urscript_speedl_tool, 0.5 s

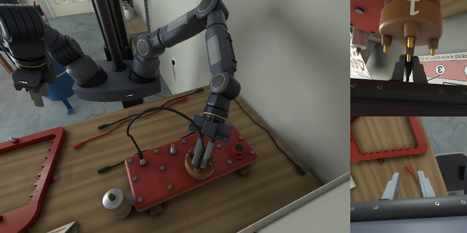R -406 357 384, -34 94 -3, -10 0 100, 34. L 64 447 218, -33 58 -74, 91 -1 -41, 14. Base. Camera 628, -1 76 65, 100 1 0

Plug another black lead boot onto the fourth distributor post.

speedl(in_tool([0.001, 0.001, 0.000, 0.00, 0.00, 0.00]), a=5) # right
rq_move(177) # right
speedl(in_tool([0.023, -0.002, 0.017, -0.01, 0.00, 0.00]), a=5) # left
rq_move(255) # left
set_base([0.000, 0.000, 0.000])
